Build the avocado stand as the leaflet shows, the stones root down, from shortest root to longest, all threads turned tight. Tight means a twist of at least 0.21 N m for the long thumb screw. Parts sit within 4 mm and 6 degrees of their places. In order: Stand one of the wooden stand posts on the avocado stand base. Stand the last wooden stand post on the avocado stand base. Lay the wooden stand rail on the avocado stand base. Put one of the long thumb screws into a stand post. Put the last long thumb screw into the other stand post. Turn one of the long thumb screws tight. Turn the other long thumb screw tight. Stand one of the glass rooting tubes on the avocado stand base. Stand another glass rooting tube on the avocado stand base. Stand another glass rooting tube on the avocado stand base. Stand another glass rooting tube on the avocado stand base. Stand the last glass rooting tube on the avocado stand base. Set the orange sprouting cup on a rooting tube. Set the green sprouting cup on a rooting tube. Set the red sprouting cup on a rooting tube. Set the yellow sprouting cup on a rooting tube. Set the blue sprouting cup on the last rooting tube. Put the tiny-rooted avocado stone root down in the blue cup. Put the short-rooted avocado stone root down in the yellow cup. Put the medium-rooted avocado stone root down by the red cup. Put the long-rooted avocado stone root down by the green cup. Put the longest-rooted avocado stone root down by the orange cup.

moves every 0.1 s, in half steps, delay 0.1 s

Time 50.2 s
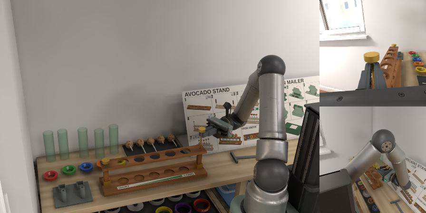C527 R548701581422500438438501578005e605622573

R500544500
R500542500
R500534500
R500524500
R500514500
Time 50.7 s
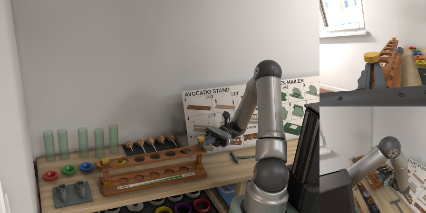C527 R548712582422500438438501578005e605631581

R500508500
R500504500
hold
hold
R500500500500500500535
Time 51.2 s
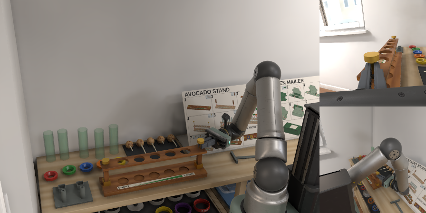C527 R548713582422500438438501578005e605631582

hold
hold
hold
R502498499
R505494502
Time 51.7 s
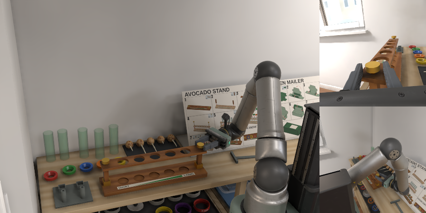C527 R548713581422500438438501578040e606631582

R512486509
R518476515504498499500
R523468517507496495500
R520472514514494491500
R513480508523492488500
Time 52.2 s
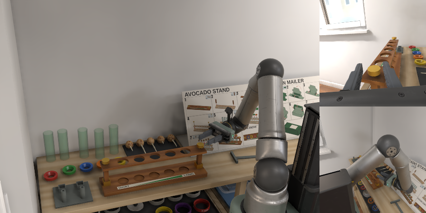C527 R552708585423504436436499577040e606628578

R505486502528490484500
R502490499528488484500
R499492498530488483500
R499494496529488481500
R498494494529488481500
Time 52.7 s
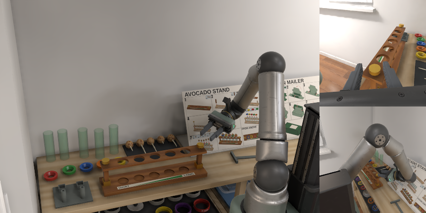C527 R553704585434537434427490567040e601615564

R497494497529488481500
R496496495528488484500
R494498494528488484500
R494498494529488481500
R494498494529488481500
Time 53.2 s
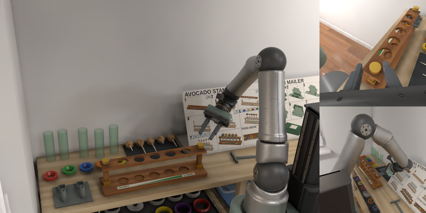C527 R552703583451564442417486555040e597607550

R494500496530490483500
R492500496530490483500
R492502494529488481500
R492502494529488481500
R494504496530488483500
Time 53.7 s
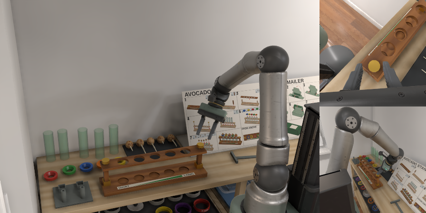C527 R550703582468584457410487543040e594603538

R494504496528488484500
R496502499519492489500
R497502499511496494500
R498502501507498495500
R497502499505498496500
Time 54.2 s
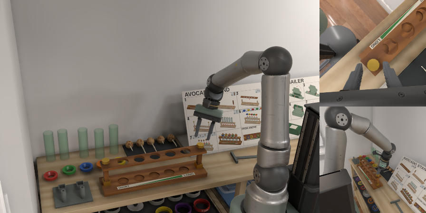C527 R549704582480594472406490533040e593601529

R500502500505498496500
R500500500505498496500
R497502499505498496500e489500487
R497502499507498495500e483500483
R497500499507496495500e485498482
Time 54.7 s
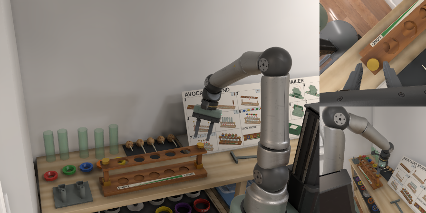C527 R549705581484596476405492531040e592601527

R500502500508496497500e486498484
R500504500505498496500e484498485
R499502498505498496500e484500485
R498502501507498495500e484500485
R500502500507498495500e483500483
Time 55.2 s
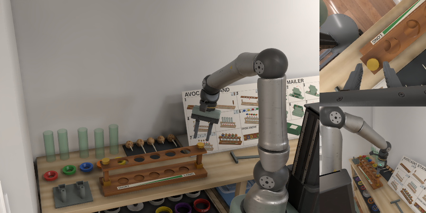C527 R548705581489598483404494528040e587600521

R501502502507498495500e481500481
R498502501507496495500e483500483
R498502501507496495500e486500484
R500502500507498495500e488500483
R500506500511496494500e479502476
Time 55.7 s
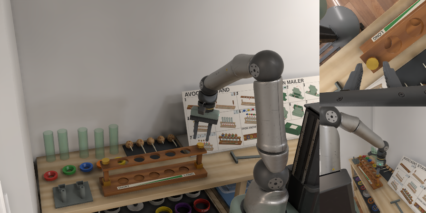C527 R548706582493599488403496525040e583600518

R501512502516494490500e461506463
R499514503516494490500e460508465
R501514502511496494500e474506482
R503512501
R500506500502498499500
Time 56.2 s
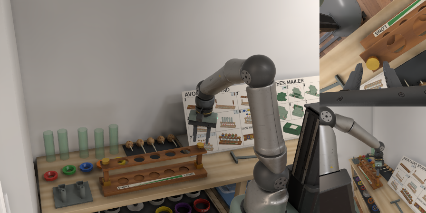C527 R549709582499600499402500521040e575602511

hold
hold
R500506500
R500512500500500500497
R500516500
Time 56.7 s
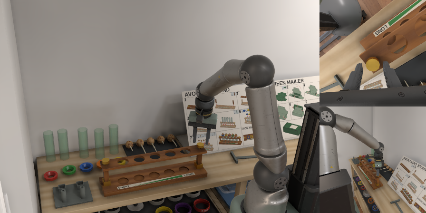C527 R548711582500600500402500520037e574602511

R500518500
R500516500
R500510500500508500486
R500504500500548500500e462514482
R500504500499588498500e420532461
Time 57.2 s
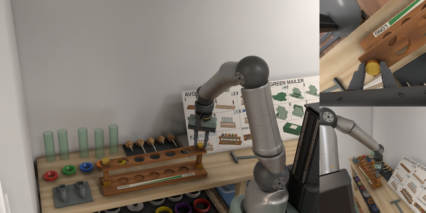C527 R548714582500600500404500527029e571603511

R500502500501606497500
R500502500502610499500e414544463
R500502500500610500490
R502502499500610500500
R502502499499610498500
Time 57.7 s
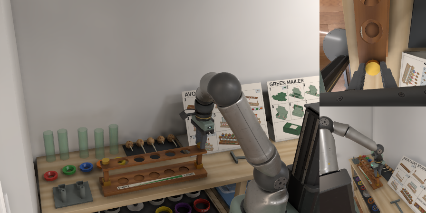C527 R548714582499600500481500598029e546616501

R502502499499610498500e425562480
R502502499499610498500
R500502500499610498500e443554489
R500502500499610498500
R500502500500610500500
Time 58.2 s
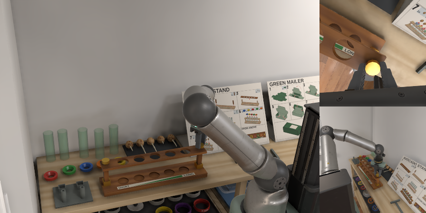C527 R548714582500600500576500565029e529631497

R500502500500610500500
R499502498499610498500e451566498
R499502498499610498500
R500502500500610500500e459566504
R500502500500610500500
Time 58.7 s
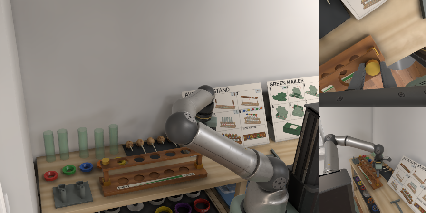C527 R549714582500600500594500467029e517648497

R500502500499610498500e467562508
R498502501499610498500
R498502501500608500500e472562512
R498502501500608500500
R498502501500610500500e478560514
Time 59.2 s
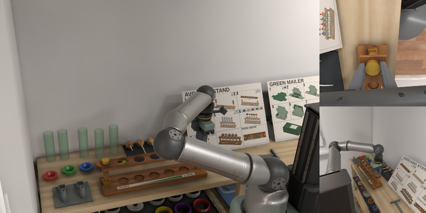C527 R549714582500600500519500402029e510663501

R498502501500610500500
R498502501500610500500e492526507
R498502501500610500500e499500498
R498502501500608500500e503490497
R498502501500610500500e500502500
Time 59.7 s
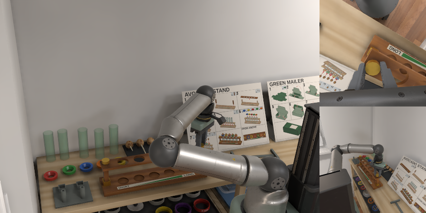C527 R549714582500600500432500427029e508669502

R498502501500610500500e500502500
R498502501500610500500e499506504
R499502503500594500510
R499502503500516500509
R500502500500434500500
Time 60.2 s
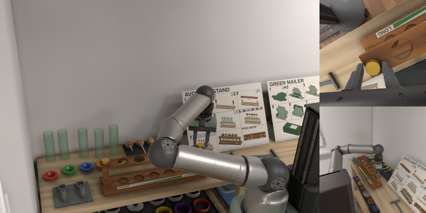C527 R548714582500600500400500502038e508670502

R499500498500398500500e515452484
R500500500500392500500
R500500500500392500500e521448486
R500498500500392500500
R500500500500390500500
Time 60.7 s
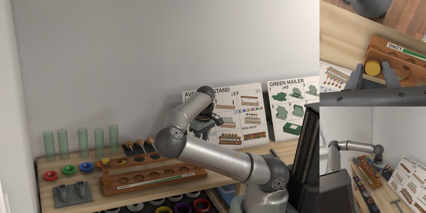C527 R548714582500600500445500417038e513655499

R500500500500390500500e528444490
R500500500502390499500
R500500500502392499500
R502498499500392500500e539442497
R500500500500392500500
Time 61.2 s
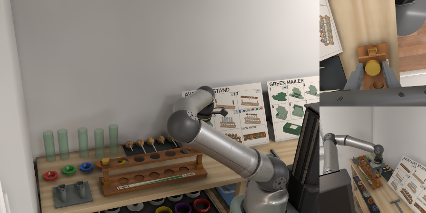C527 R549714582500600500545500411038e523639497

R498500501500392500500
R500500500500392500500
R500500500500390500500
R500500500500392500500
R500498500500392500500
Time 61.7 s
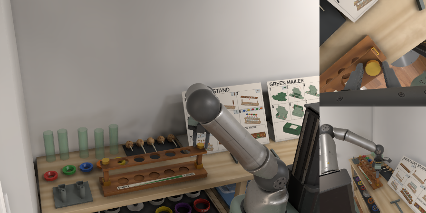C527 R548714582500600499600500494038e538622499

R500498500500392500500
R500500500500392500500
R500500500500392500500
R500500500501392502500e553470517
R500500500501392502500e519490506
